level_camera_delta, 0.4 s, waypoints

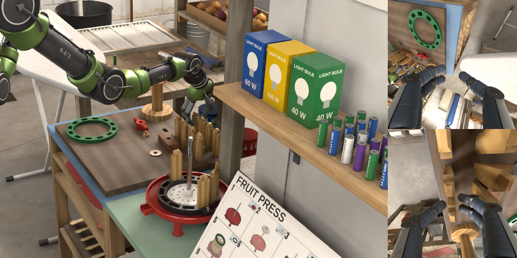R 33 880 1783, -12 98 13, -86 -3 -50, 22, tips 0 -20 146, 12 19 147, -12 19 147. L -460 739 1979, 52 85 -3, -46 31 83, 24, tips 0 21 146, 12 -20 147, -12 -20 147. Base. Camera 1773, 1 46 89, 100 -3 0

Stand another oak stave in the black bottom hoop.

R500498501500500500489t500505500i500495500m500495500 L500500500500500500501t500500500i500500500m500500500 B500500500
